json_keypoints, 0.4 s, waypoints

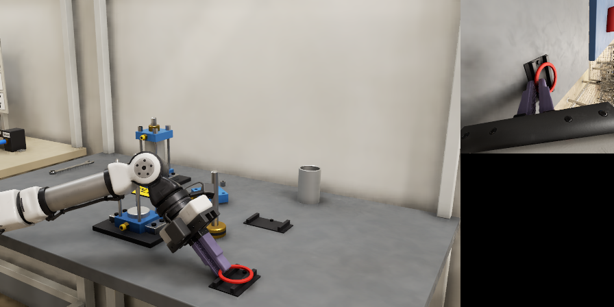R 685 27 21, 36 -62 -69, 34 -60 72, 7. Base. Camera 330 -659 430, 46 85 -25, 88 -48 0
{"arm": {"points": [642.0, 102.3, 104.4, 680.4, 35.6, 11.3, 689.7, 19.1, 30.9]}, "base": [0.0, 0.0, 0.000]}

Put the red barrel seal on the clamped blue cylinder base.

{"arm": {"points": [638.1, 118.9, 182.8, 677.6, 50.2, 92.2, 684.5, 38.0, 106.7]}}
